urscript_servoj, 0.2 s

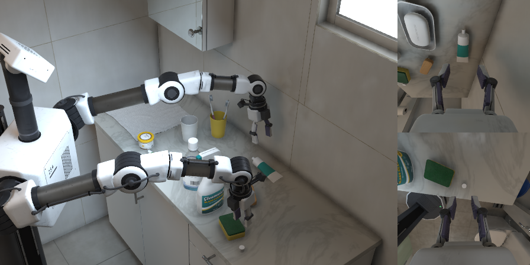R joints 111 -19 31 12 -73 -40, 734 -9 156, 8 12 -99, 82 -57 0, 33. L joints 108 19 26 3 -73 119, 763 442 154, 19 -10 -98, 66 75 5, 59. Torso joints 643. Camera 802 -1183 1346, -14 80 -59, 99 17 0
servoj([1.9367, -0.3281, 0.5387, 0.2127, -1.2715, -0.7022]) # right
rq_move(167) # right
servoj([1.8862, 0.3250, 0.4488, 0.0603, -1.2712, 2.0833]) # left
rq_move(97) # left
set_torso([0.643])

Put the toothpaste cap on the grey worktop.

halt
